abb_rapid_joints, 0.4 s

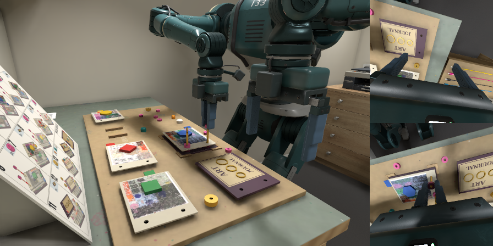R joints 92 -10 -105 88 -88 75 -83, 336 135 888, 1 0 -100, 0 100 0, 17. L joints 91 85 -94 116 -91 87 -149, 366 399 946, 0 0 -100, 0 100 0, 110. Torso joints 394. Base. Camera 664 649 1097, -42 -85 -32, -90 45 -1
T_ROB_R: MoveAbsJ [91.9,-10.3,-105.0,87.6,-87.8,75.0,-82.7], vmax, fine, tool0;
T_ROB_R: g_MoveTo 17.2;
T_ROB_L: MoveAbsJ [91.5,84.7,-94.5,115.6,-91.2,87.2,-149.0], vmax, fine, tool0;
T_ROB_L: g_MoveTo 110.0;
Set_torso [394.0];
Set_base [0.0,0.0,0.0];

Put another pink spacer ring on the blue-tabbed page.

T_ROB_R: MoveAbsJ [87.5,-11.4,-109.1,85.0,-91.4,71.4,-83.0], vmax, fine, tool0;
T_ROB_R: g_MoveTo 11.4;
Set_base [-0.2,-0.1,0.0];
